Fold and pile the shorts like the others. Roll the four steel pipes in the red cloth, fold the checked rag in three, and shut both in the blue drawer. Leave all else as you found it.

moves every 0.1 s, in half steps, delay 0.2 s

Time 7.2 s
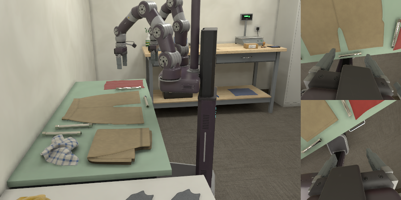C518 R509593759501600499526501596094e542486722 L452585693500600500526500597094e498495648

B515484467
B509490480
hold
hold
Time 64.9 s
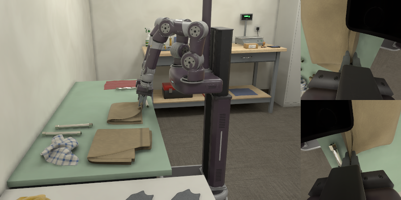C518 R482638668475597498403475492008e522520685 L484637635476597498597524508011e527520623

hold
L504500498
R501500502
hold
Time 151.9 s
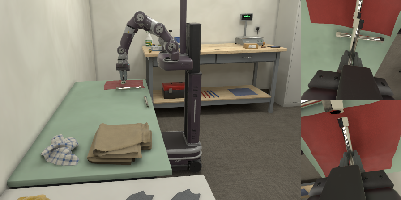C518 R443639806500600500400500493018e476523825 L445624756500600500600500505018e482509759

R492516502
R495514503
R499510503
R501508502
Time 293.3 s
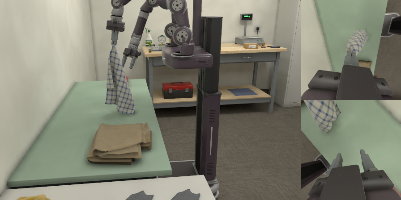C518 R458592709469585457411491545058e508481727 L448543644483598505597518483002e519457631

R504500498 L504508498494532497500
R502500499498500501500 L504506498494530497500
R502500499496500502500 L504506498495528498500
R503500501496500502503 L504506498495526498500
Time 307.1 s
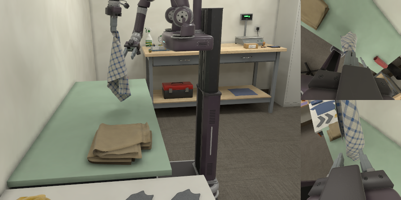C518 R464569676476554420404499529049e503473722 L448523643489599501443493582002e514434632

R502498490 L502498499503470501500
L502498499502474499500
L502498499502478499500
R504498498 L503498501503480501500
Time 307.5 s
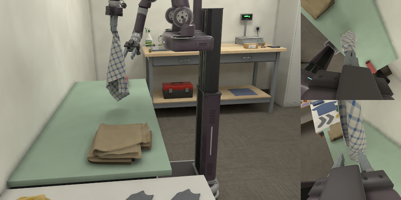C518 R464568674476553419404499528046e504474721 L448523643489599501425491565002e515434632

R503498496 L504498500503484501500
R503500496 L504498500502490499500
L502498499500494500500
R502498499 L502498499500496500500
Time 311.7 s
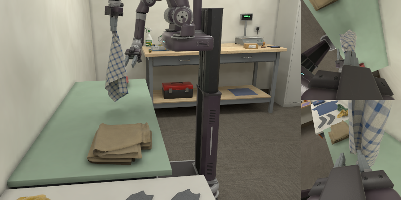C518 R467578655477553418404500527040e498481708 L448523643489599501414490551002e514434632

R496512475
R495512478e490514481
R495512482
R497510486
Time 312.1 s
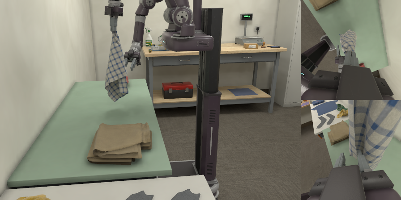C518 R466582649477553418404499527040e497485704 L448523643489599501414490551002e514434632

R499506489
R501502493
R501500497
hold
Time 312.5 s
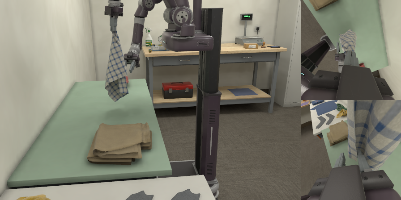C518 R464584645477553418404499527040e496487701 L448523643489599501414490551002e514434632

hold
hold
hold
hold
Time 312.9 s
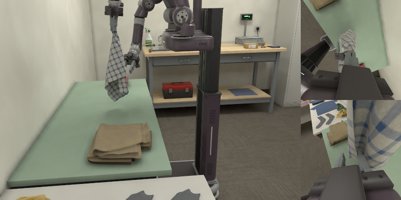C518 R464584645477553418404499527040e496488701 L448523643489599501414490551002e514434632

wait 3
R503498501500500500489
R502498499
hold
hold
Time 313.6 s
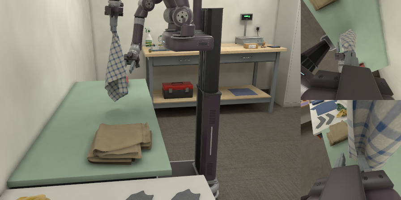C518 R464584645477553419404499527033e496488701 L448523643489599501414490551002e514434632

R503500501498500501490
R502500499
R501500497500502500491
R503500496
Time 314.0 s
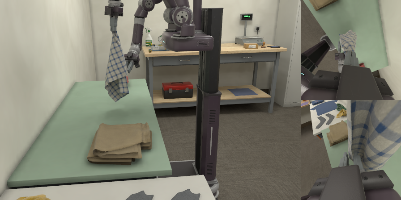C518 R464584645477553418404499527019e496488701 L448523643489599501414490551002e514434632

R504502498
hold
hold
R503498501500498500495
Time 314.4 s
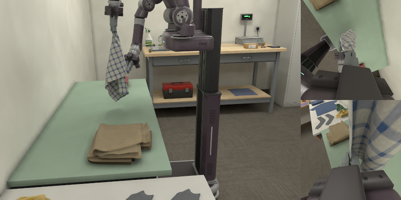C518 R464585644476553418404499528010e496488700 L448523643489599501414490551002e514434632

R502498499500498500495
hold
hold
hold
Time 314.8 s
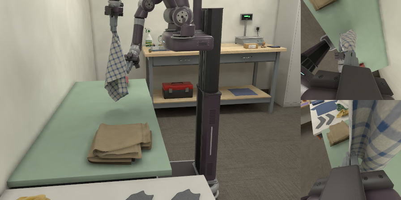C518 R464585644477553418404500527006e496488700 L448523643489599501414490551002e514434632

hold
hold
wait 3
R503498501 L504498500500498500500
R505498502502500499500 L506498499500496500500
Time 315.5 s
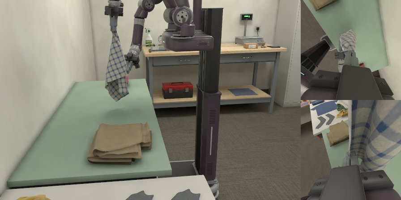C518 R464585644477553418404500527006e496488700 L448523643489599501414490551002e514434632

R507498505504500500500 L507498496500494500500
R508496507506498499500 L511498494502490499500
R509494509508498498500 L512500494502486499500
R510494511510498497500 L514500493502484499500
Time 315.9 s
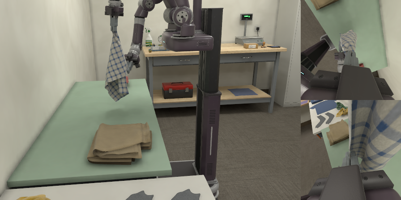C518 R465585645477555419404499527006e496488700 L449523643490599501413491548002e515434632

R511492512510496497500 L516498492502482499500
R512492514510496497500 L515498490502482499500
R512492514512496496500 L515498490502480499500
R512492514512496498500 L517500489502478499500
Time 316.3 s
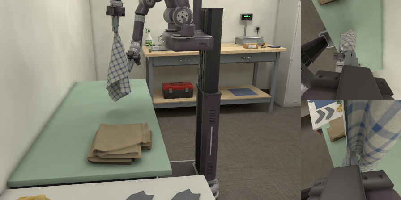C518 R467584647480560423403500524006e497483701 L452523641490600501407490536002e516433631

R512490514512496498500 L518500491502480499500
R512490514512496496500 L518498491501480497500
R514488518512496496500 L519498488501478497500
R513486520512496498500 L519500488502476499500
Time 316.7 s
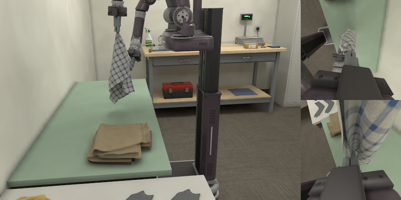C518 R469582650484567428402500522006e498478701 L455523638491600501403491522002e519432630

R513482525515496499500 L520500487502474499500
R513480529516496496500e517466511 L523500488502472499500
R512478532516494496500 L524502485502470499500
R513476534519494497500 L526502484501470497500
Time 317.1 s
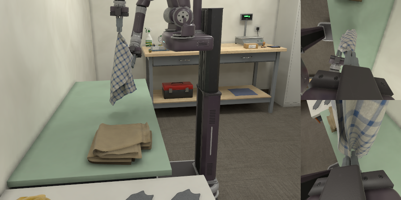C518 R471579655487575435402499519006e500472703 L458524635492600501400492503002e521431629

R513472534520494499500 L525502483501468497500
R513472534519494497500 L526504484501468497500
R512472532519494497500 L526502484502468499500
R513470529521494496500 L525502483502468499500
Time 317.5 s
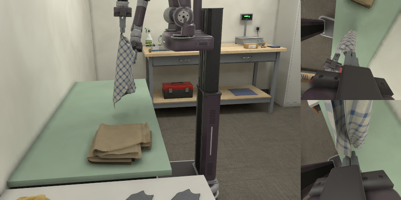C518 R474573662491583445401499515006e504463705 L463525632493600501402494480002e524430628

R514470522521494496500 L525502483501468497500
R514470518519496497500 L525504483501468497500
R512468514517496498500 L524504485499470498500
R513466511517494498500 L524504485499470498500
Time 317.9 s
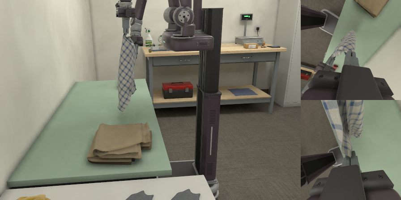C518 R476567668495590457401500511006e505453705 L468526628494600501410495457002e527430627

R512464510520494499500 L526506484502468499500
R512460510520494499500 L525506483502468499500
R513460507519494497500 L525506483501468497500
R513460507519494497500 L526506484501468497500
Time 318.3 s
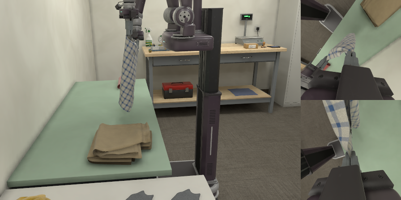C518 R478559671497595469400499507006e507443703 L473527624495600501422497437002e530429626

R511460508520494499500 L524506485499468498500
R512458510520494499500 L524506485499468498500
R512460510518494500500 L524506485499470498500
R509464509518494500500 L525508487501472497500
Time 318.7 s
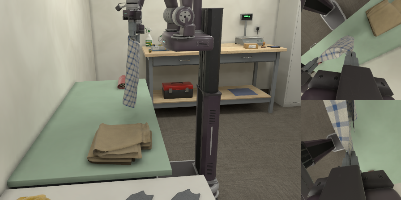C518 R480551672499598483400500503006e510435702 L477529620497600500440498420002e533429625

R508470507515496499500 L520506487502474499500e504496495
R507474505515496499500 L519506488500476500500e505496497
R509478504513496500500 L517506489499478498500e504496498
R510482502512496501500e506498499 L517506489499480498500e502498499
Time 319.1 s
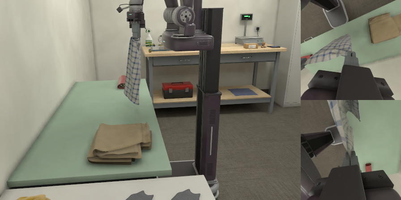C518 R482543674500600495400500499006e516432703 L482531617498600501457500410002e534429625

R511482499512496501500e512502498 L516504492499480498500
R510482497513498500500 L516506492499480498500
R511482494512498501500 L515506490500480500500
R511484494512496501500 L515504490500480500500
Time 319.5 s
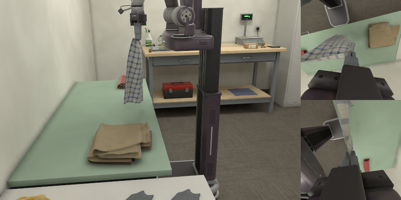C518 R484540674500600504400500496006e518431702 L485533615499600500472500404002e535428624

R510486493509496500500 L516504492497482499500
R508488494509498500500 L514504493497484499500
R507490496509498500500 L511504494499486498500
R507492496507498501500 L509504495500488500500
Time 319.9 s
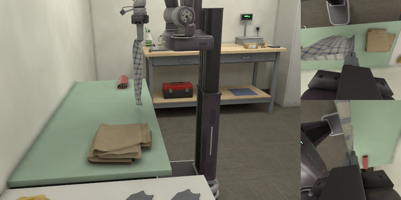C518 R485536672499599512400500494006e520431701 L488534613499600500486500401002e537429624

R505494497504498500500 L505502497500492500500
R504496498 L504500500500494500500
L503500501
hold
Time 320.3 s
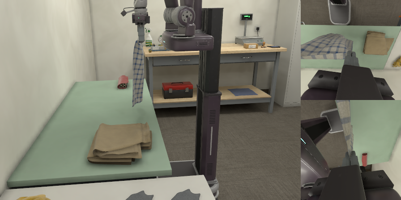C518 R486535671499598517400500493006e521431699 L489535611500600500493500400002e537429624

hold
hold
hold
hold
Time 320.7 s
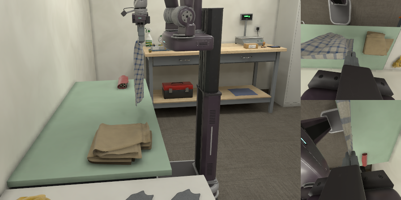C518 R486535671499598517400500493006e520431699 L490535611500600500494500400002e537429624

L501498502
hold
hold
hold
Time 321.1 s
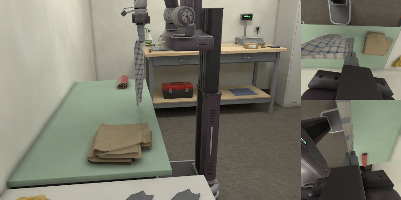C518 R486535671499598517400500493006e520431699 L489535611500600500494500400002e537429624

hold
hold
hold
hold
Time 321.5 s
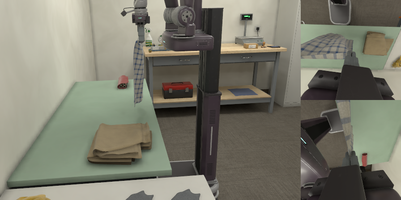C518 R486535671499598517400500493006e520431699 L489535611500600500494500400002e537429624

hold
hold
hold
hold
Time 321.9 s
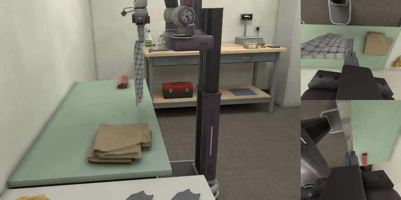C518 R486535671499598517400500493006e520431699 L489535611500600500494500400002e537429624

hold
hold
hold
hold
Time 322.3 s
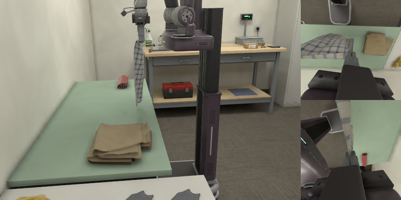C518 R486535671499598517400500493006e520431699 L489535611500600500494500400002e537429624

hold
hold
hold
hold
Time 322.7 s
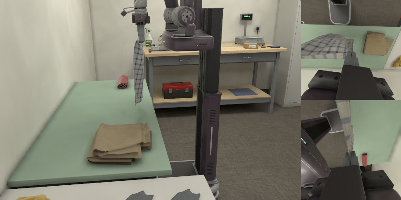C518 R486535671499598517400500493006e520431699 L489535611500600500494500400002e537429624

hold
hold
hold
hold
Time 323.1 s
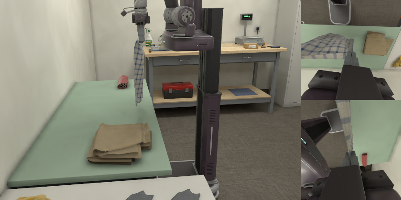C518 R486535671499598517400500493006e520431699 L489535611500600500494500400002e537429624

R505502502 L505502502
R508506503 L510506502
R513514504 L515512503
R516520505 L520516503e495498496
R518524504500498500500 L522522504
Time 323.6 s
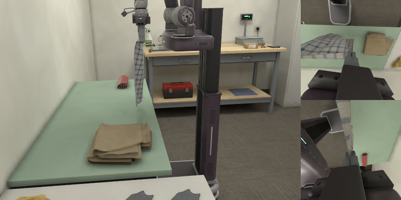C518 R487535671499598517400500493006e521431698 L490536611500600500494500400002e537429624

R520528503 L524526503
R520532503 L524528503
R518532504 L522526502
R513528504 L517524502
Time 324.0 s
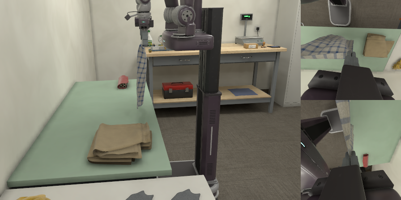C518 R491541671499598518400500492006e520432696 L495541612500600500494500400002e536429623

R509526504 L511524503499500498500
R504524503 L504522503
R498524501 L499522503
R494522501 L496522500
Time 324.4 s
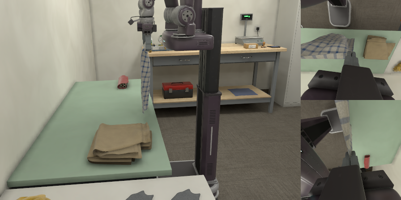C518 R493547671499598517400500492006e518434693 L498546612500600500494500400002e532430622

R494520501 L494520501
R492518502 L491518500
R489518501 L491518500
R487518500 L488518499
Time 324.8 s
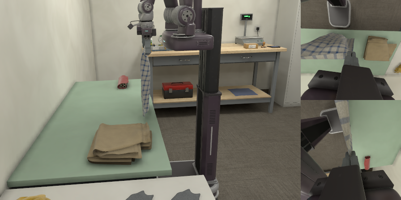C518 R492553671499598517400500492006e515436689 L497552612501600500494500400002e526432621

R482516500 L482514500
R475512500 L478512500
R470512500 L470512500
R468512499 L468514499
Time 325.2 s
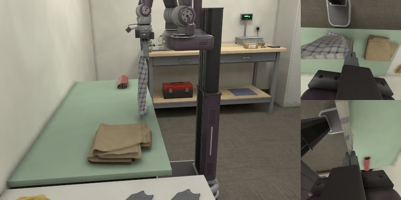C518 R489557671499598517400500492006e511439687 L494556612501600500494500400002e520435619

R465514498 L465514498
R463514499 L464514496
R463516499 L462516497
R463518499 L465518498
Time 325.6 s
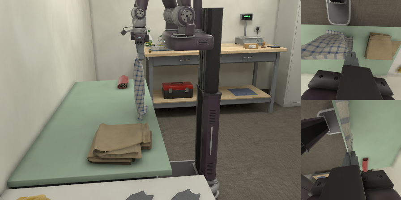C518 R482560670499598517400501492006e506443685 L487559611501600500494500400002e513438618

R465520498 L466520500
R463522499 L463524499
R462524500 L462526497
R462528500 L462526497
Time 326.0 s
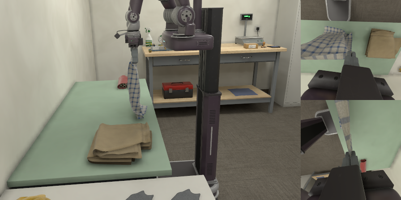C518 R474564670499598517400501492006e500447683 L479563610501600500494500400002e506442617

R461530498 L461528498
R459530499 L459530499
R459530499 L459532499
R461532498 L460532496499500503500
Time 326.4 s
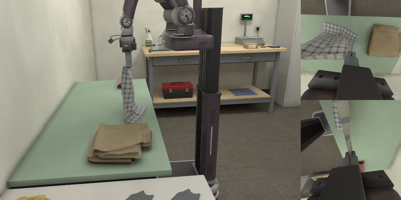C518 R465570669499598517400501492006e493454682 L470569610501600500494500400002e497449616

R461532498 L461532498
R461534498 L461532498
R459534499499500503500 L461534498499500503500
R458536497500500504500 L458536497
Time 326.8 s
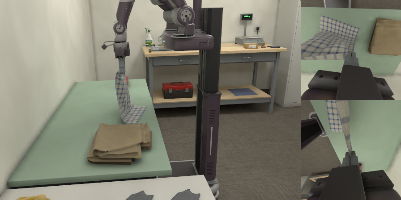C518 R456578668499598517400501492006e486462680 L460577609501600500494500400002e489457615

R458536497500500504500 L458538497498500505500
R458538497498500505500 L460538496
R459540499498500505500 L460540496498500505500
R461538498499500507500 L461538498499500507500
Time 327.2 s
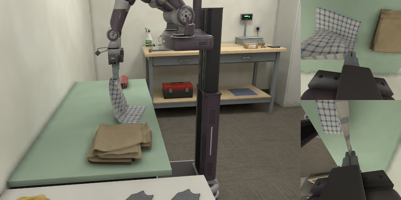C518 R446586668498598518400499492006e480472679 L451585608499600500494500400002e483466614

R461538498499498507500 L462538500499500507500
R463536499499500507500 L465536498499500507500
R466536500498500505500 L467536497
R468534499498500505500 L468534499498500505500
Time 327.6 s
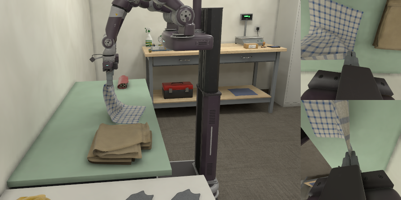C518 R437595667494598517400496492006e475482679 L442594608496600500494499400002e477476614

R470534498499500507500 L468534499499500507500
R470536498499500507500 L470536498499500507500
R470538498499500507500 L470538498499498507500
R468538499497500508500 L470538498497498508500
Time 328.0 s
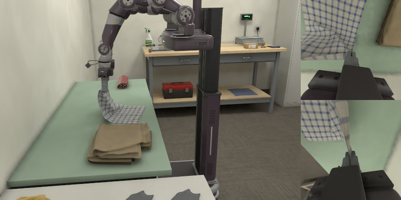C518 R429603666491598517401492492006e473492679 L434602607492600500494499400002e474485613

R470536500497498508500 L470536500497500508500
R473534500499498507500 L473534500499500507500
R477532499499500507500 L477532499499500507500
R478528498499500507500 L481528499
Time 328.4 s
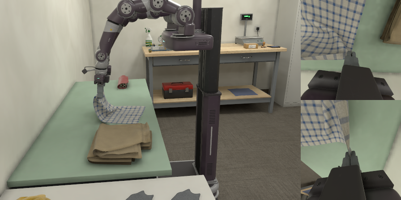C518 R422612666487598516401488492006e471504680 L427611606488599499494498400002e471495613

R484522499498500505500 L484522499498500505500
R489514501 L488514499
R494508501499500503500 L496508500499500503500
L498502501
